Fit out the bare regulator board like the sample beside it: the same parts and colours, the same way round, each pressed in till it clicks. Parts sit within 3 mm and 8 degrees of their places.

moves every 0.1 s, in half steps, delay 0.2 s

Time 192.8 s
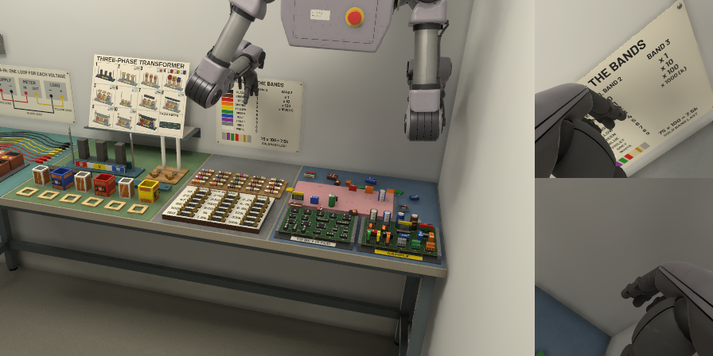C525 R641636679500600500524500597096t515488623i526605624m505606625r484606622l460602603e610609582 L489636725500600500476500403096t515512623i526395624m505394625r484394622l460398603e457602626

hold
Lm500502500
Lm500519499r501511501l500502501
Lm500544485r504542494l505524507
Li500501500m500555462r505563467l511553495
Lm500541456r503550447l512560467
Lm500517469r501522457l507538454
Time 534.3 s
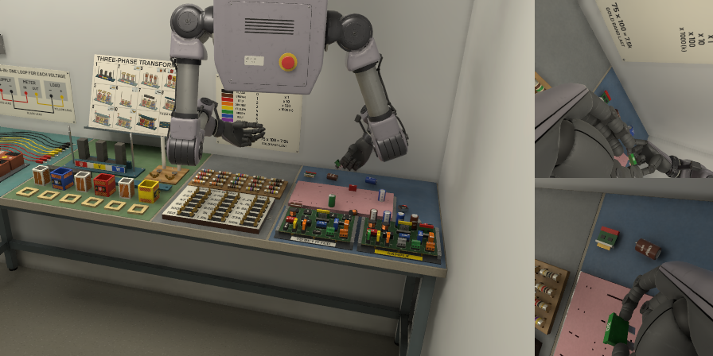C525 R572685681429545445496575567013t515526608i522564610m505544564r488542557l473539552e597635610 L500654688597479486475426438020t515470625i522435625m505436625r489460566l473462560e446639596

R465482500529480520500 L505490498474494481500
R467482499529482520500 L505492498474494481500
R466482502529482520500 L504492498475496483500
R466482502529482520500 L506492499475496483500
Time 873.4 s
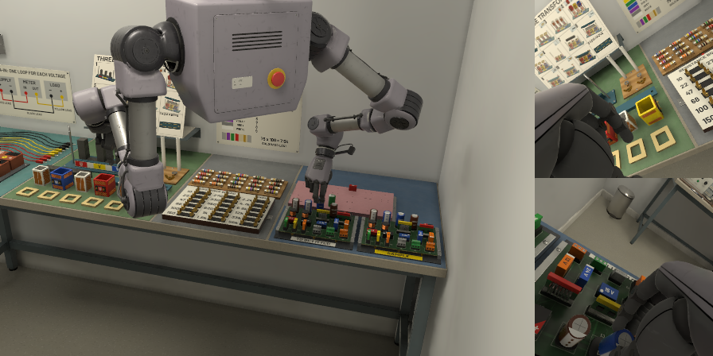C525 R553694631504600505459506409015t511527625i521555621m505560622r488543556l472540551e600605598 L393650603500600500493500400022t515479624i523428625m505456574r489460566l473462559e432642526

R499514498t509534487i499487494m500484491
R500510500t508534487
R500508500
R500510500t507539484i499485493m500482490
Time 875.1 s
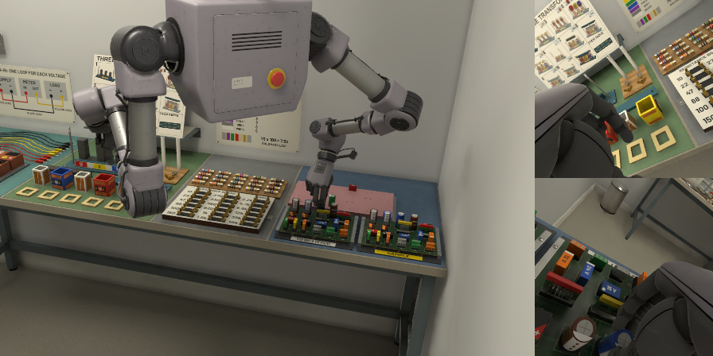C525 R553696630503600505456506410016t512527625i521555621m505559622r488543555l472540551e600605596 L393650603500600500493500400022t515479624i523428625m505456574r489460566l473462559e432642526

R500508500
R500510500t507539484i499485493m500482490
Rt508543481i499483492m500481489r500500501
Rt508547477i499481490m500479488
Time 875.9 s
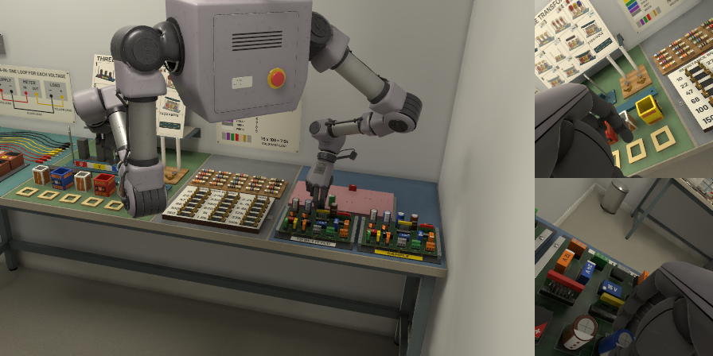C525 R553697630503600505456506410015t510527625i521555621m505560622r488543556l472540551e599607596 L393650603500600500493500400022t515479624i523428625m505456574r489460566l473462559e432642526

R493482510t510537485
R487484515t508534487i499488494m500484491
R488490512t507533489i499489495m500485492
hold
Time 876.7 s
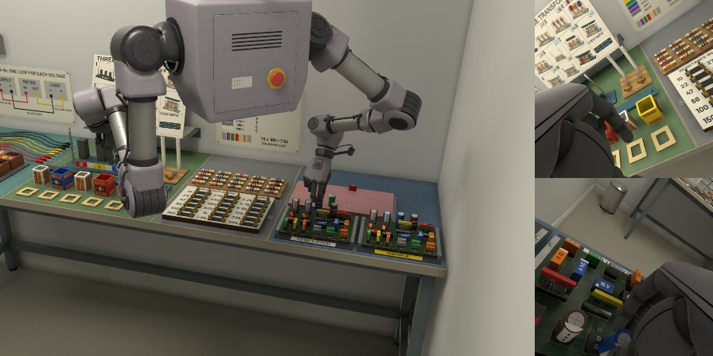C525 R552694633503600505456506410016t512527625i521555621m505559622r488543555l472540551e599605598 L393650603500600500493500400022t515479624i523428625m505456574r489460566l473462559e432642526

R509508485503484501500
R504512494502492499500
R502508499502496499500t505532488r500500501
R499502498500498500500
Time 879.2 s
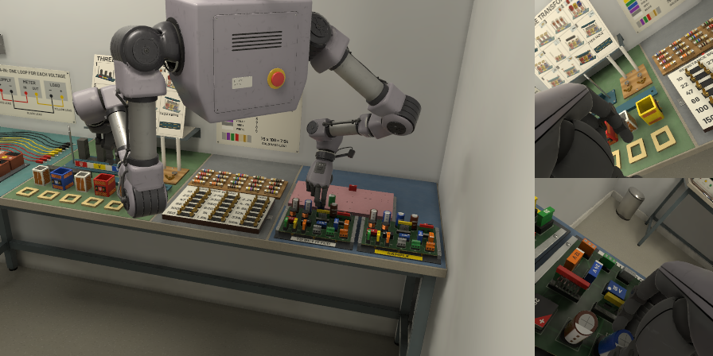C525 R553696631502600507467508406016t512527625i521555621m505559622r488543555l472540551e598608595 L393650603500600500493500400022t515479624i523428625m505456574r489460566l473462559e432642526

hold
R500504500
R501506497
R501508497
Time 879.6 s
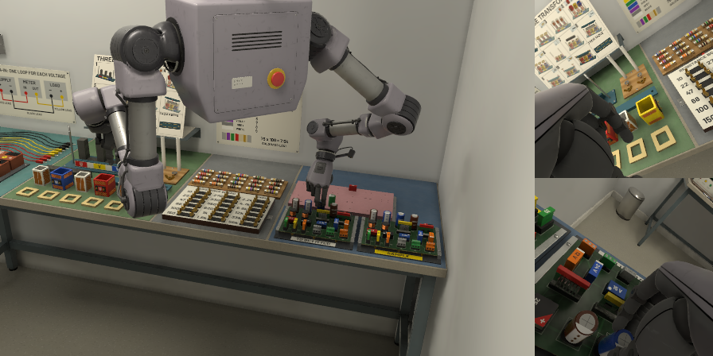C525 R554697631502600507467508406016t512527625i521555621m505559622r488543555l472540551e598608595 L393650603500600500493500400022t515479624i523428625m505456574r489460566l473462559e432642526

R499508498t506534487i499488494r500500501
R499508498t506539485i499486494m500483491
Rt507543481i499485492m500482489
Rt508544480i499484492m500481489
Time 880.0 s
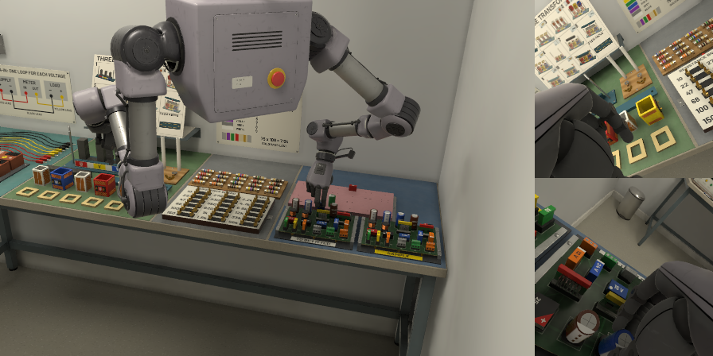C525 R554697631502600508467508406016t511526625i521555621m505559621r488543556l472540551e597609594 L393650604500600500493500400022t515479624i523428625m505456574r489460566l473462559e432642526

hold
R499506498
R499500498
R499494498
R497494497
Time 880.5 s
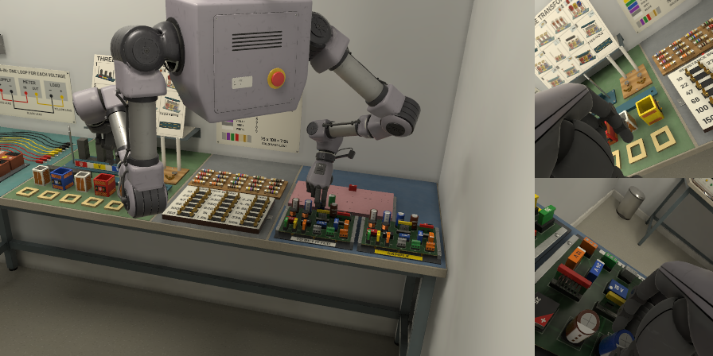C525 R554697631502600508467508406015t510526625i521554621m505559621r488543556l472540551e597609594 L393650604500600500493500400022t515479624i523428625m505456574r489460566l473462559e432642526

Rt508537486i499487494m500483491r500500499
R497500497t508532489i499490495m500485492
R497500499
hold
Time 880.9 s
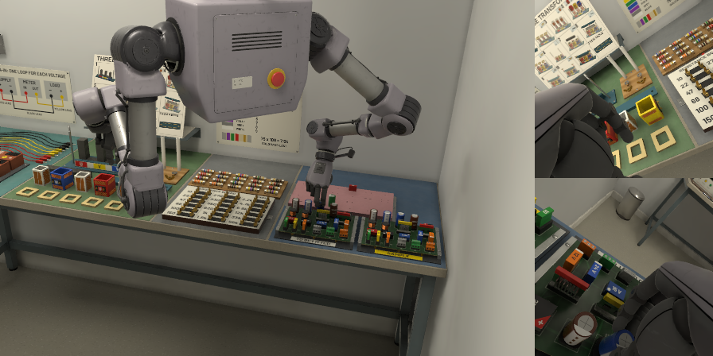C525 R553696630502600507467508406015t510527625i521555621m505559622r488543556l472540551e598608594 L393650603500600500493500400022t515479624i523428625m505456574r489460566l473462559e432642526

hold
R500504500
R500508500
R500508500
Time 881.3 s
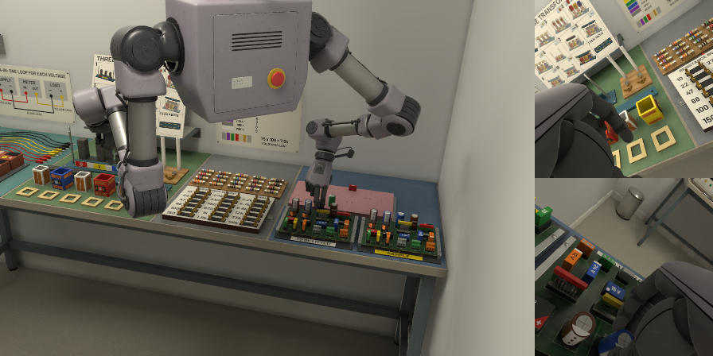C525 R553696630502600507467508406016t512526625i521555621m505559622r488543555l472540551e598608594 L393650603500600500493500400022t515479624i523428625m505456574r489460566l473462559e432642526

R500506500
Rt506537486i499487494m500484491r500500501
Rt505536487
Rt505534487i499488495m500485492
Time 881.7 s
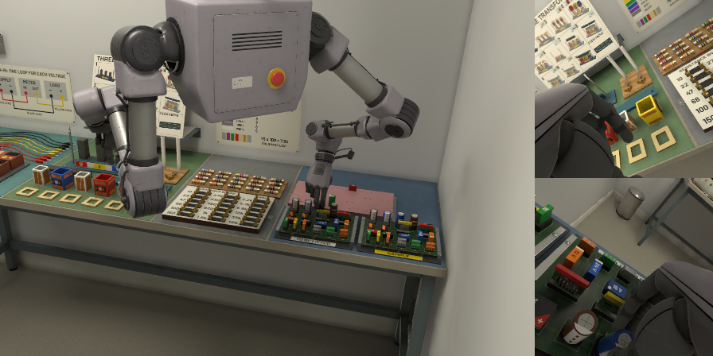C525 R553698630503600507467508406016t512526625i521555621m505559622r488543555l472540551e596610593 L393650604500600500493500400022t515479624i523428625m505456574r489460566l473462559e432642526

Rt506533488
Rt507540483i499486493m500482490
R499504498t508545479i499483491m500480488
R499508498t508547477i499482490m500479487
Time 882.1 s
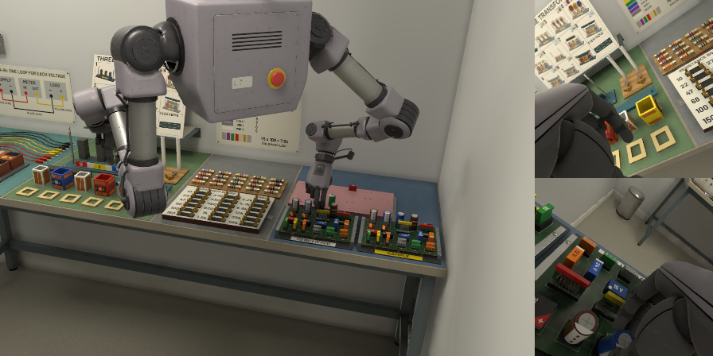C525 R553698630503600507467508406016t511526625i521555621m505559622r488543556l472540551e596610593 L393650603500600500493500400022t515479624i523428625m505456574r489460566l473462559e432642526

R499510498t509547477
R497512499
R497514499m500479488
R497518499t511550473i499490497m500484494
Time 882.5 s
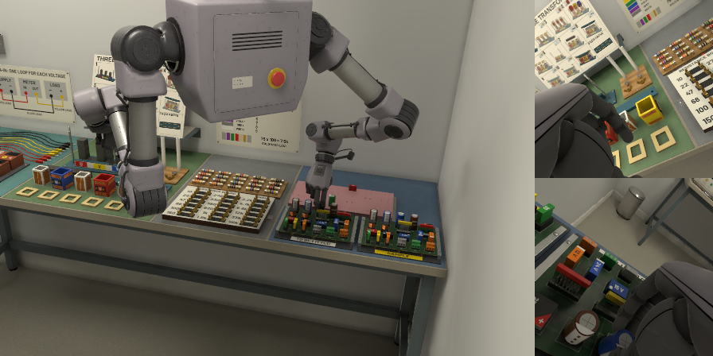C525 R553698630503600507467508406015t511527625i521554621m505559621r488543556l472540551e596610593 L393650604500600500493500400022t515479624i523428625m505456574r489460566l473462559e432642526

R498520496
R497522497
R497526493
R497528493
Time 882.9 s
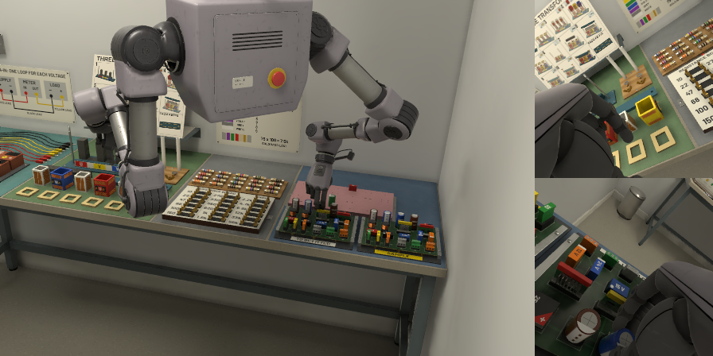C525 R553698630503600508467508406015t511528624i521556622m505560622r488543556l472540551e595611592 L393650604500600500493500400022t515479624i523428625m505456574r489460566l473462559e432642526

hold
hold
hold
R497520497
R496514502
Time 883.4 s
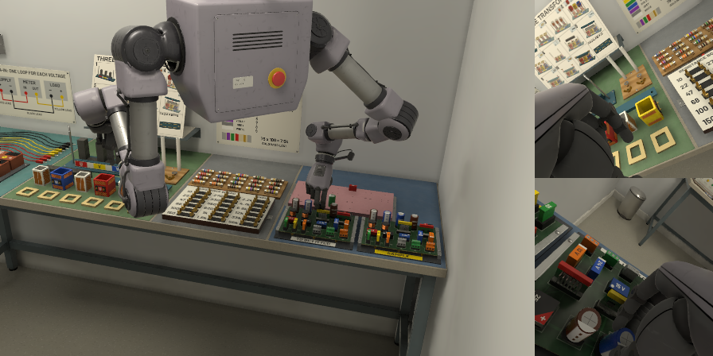C525 R553699630502600508468508406015t511528624i521556622m505560622r488543556l472540551e595611592 L393651604500600500493500400022t515479624i523428625m505456574r489460566l473462559e433642526

R496508506
R497502508t507538484i499490496m500486494
R497502508t502513497i500496499m500494498
Rt500499500i500499499m500499499
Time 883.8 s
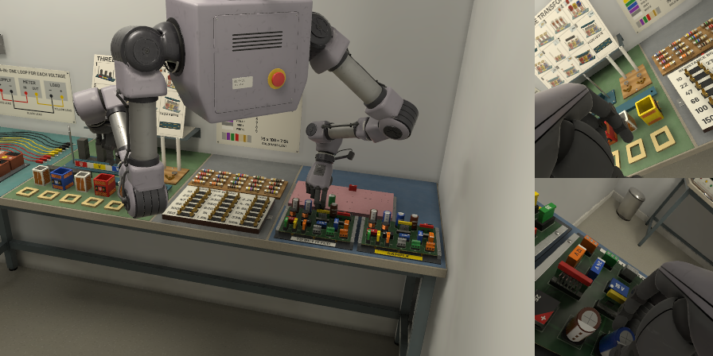C525 R553698631502600507467507406015t511529624i521557623m505562623r488543556l472540551e596611593 L393650603500600500493500400022t515479624i523428625m505456574r489460566l473462559e432642526

Rt500498500
Ri500500499m500500499
Rt500499500
Rt500497499i500502500m500502500
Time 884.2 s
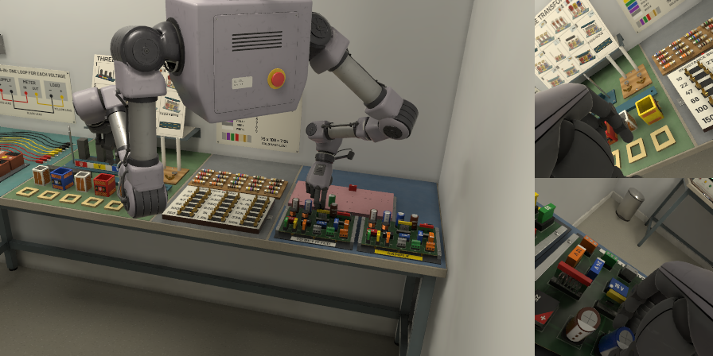C525 R553698631502600507467507406019t511527624i522559622m505563623r488543556l472540551e596611594 L393650603500600500493500400022t515479624i523428625m505456574r489460566l473462559e432642526

Rt501495500i501507502m500506501r500499503l500499502
Rt503496500i501511503m500508502r500498506l501498505
R497502503t503499500i501512503m500507502r500497507l501498506
Rt502501500m500502501r500498506l500499505
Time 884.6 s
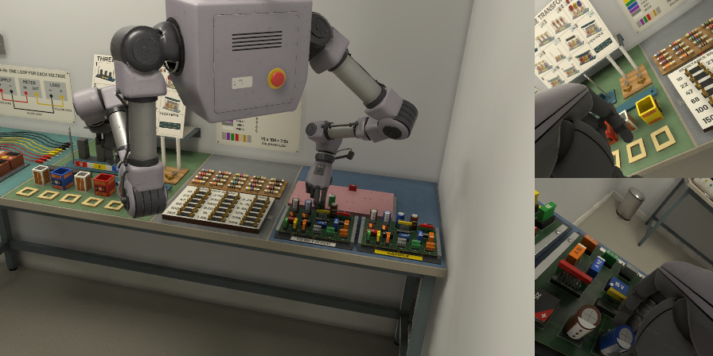C525 R553698632502600507467508406027t512523624i522564623m505567623r488543558l472539552e596611594 L393650603500600500493500400022t515479624i523428625m505456574r489460566l473462559e432642526

R500494500t501502500i500501500r500499504l500500504
R500484500i500497500m500499501
R503470501t501501500i500496500m500499501
R503458501m500498500r500500501
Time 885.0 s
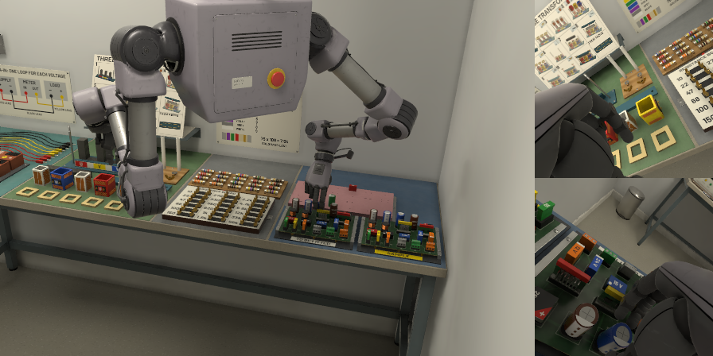C525 R553697632502600507467508406033t514524624i523572625m505571625r489540565l473538558e596611594 L392650603500600500493500400022t515479624i523428625m505456574r489460566l473462559e432642526

R501444502
R501434502
R500444500
R499468498
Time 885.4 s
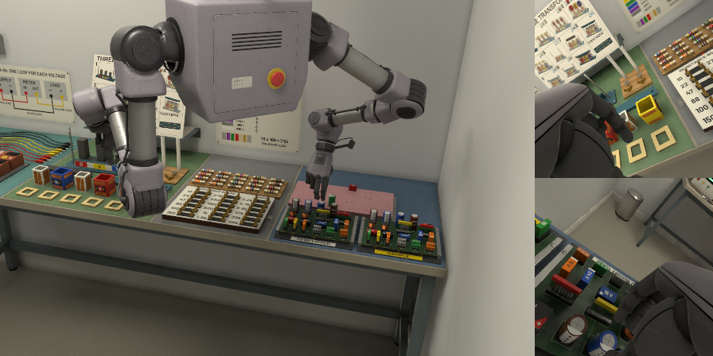C525 R553687632503600508467508406030t515524624i522569625m505569625r489540566l473538559e603598602 L393650603500600500493500400022t515479624i523428625m505456574r489460566l473462559e432642526

hold
hold
hold
R501500502
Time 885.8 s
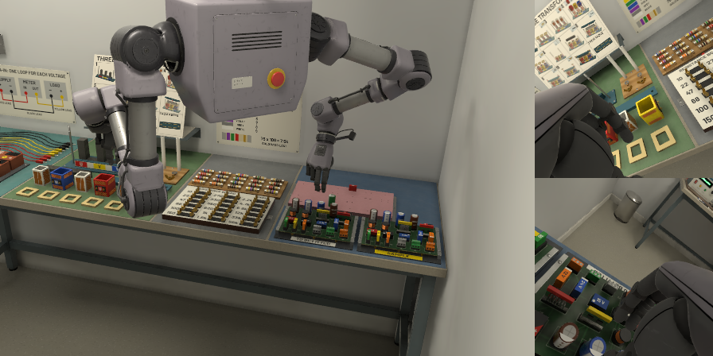C525 R553681632503600507467508406030t515524624i522569625m505569625r489540566l473538559e607581616 L392650603500600500493500400022t515479624i523428625m505456574r489460566l473462559e432642526

R499498503t500498500i500502500m500502500
R495486518502510490500t500495500i500505500m500505500
R488470541504520479500t500492500i501508500m500508500
R484460553506524475500t500490500i501510500m500510500
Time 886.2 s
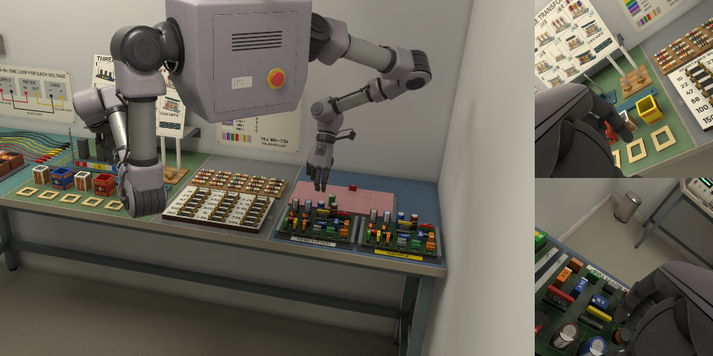C525 R553681632502600507467508406031t515524624i523570625m505570625r489540566l473538559e607581616 L393650603500600500493500400022t515479624i523428625m505456574r489460566l473462559e432642526

R484456553508526474500t500489500i501511500m500511500
R489456549510528474500t500488500i501511500m500511500
R490456546511528475500t500490500i501509500m500509500
R489456544512528477500t500494500
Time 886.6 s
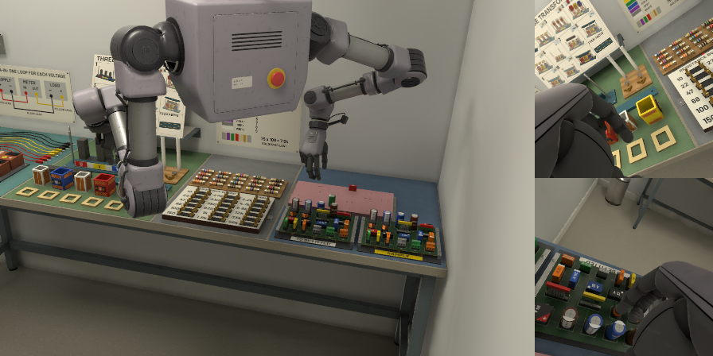C525 R551672643524597510452520415056t515512624i524583626m505583625r489540566l473538559e605581621 L393650604500600500493500400022t515479624i523428625m505456574r489460566l473462559e432642526

R491454543512530477500i500502500
R493468529509520485500
hold
hold
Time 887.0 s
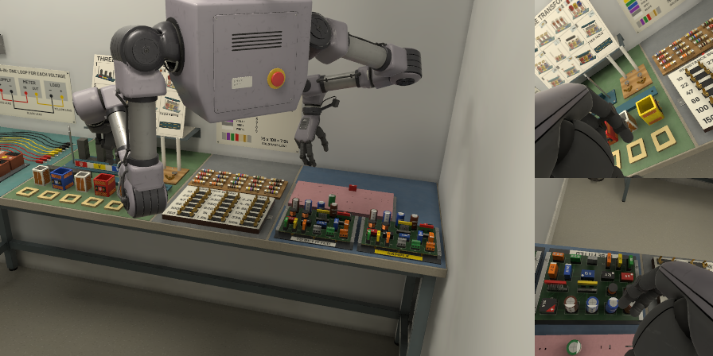C525 R549662653542590510440536428071t515504624i524590626m505590625r489540566l473538559e604581625 L392650603500600500493500400022t515479624i523428625m505456574r489460566l473462559e432642526

R501502497500500500500
hold
R500500500
hold
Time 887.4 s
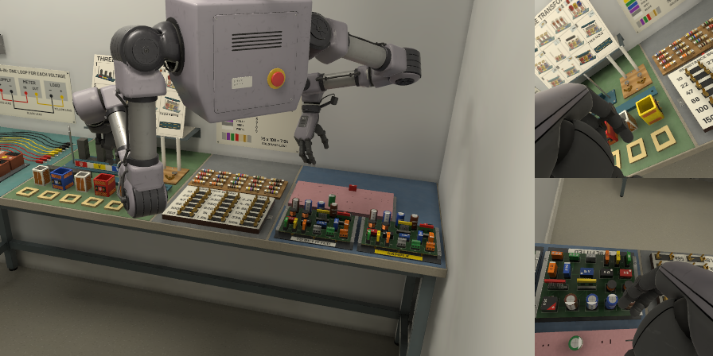C525 R549662653543590510440537429071t515504624i524590626m505590625r489540566l473538559e603581625 L393650603500600500493500400022t515479624i523428625m505456574r489460566l473462559e432642526

hold
hold
hold
hold
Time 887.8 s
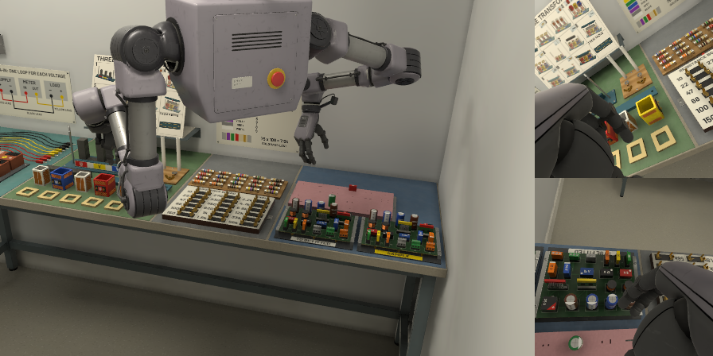C525 R549662653543590511440537429071t515504624i524590626m505590625r489540566l473538559e603581626 L393650603500600500493500400022t515479624i523428625m505456574r489460566l473462559e432642526

hold
hold
hold
hold
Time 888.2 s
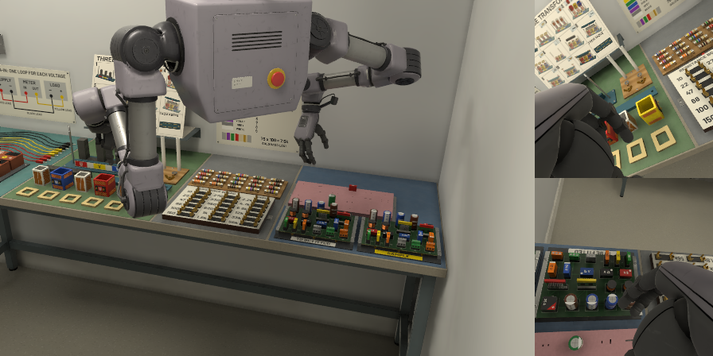C525 R549662653543590511440537429071t515504624i524590626m505590625r489540566l473538559e603581626 L393650603500600500493500400022t515479624i523428625m505456574r489460566l473462559e432642526

done
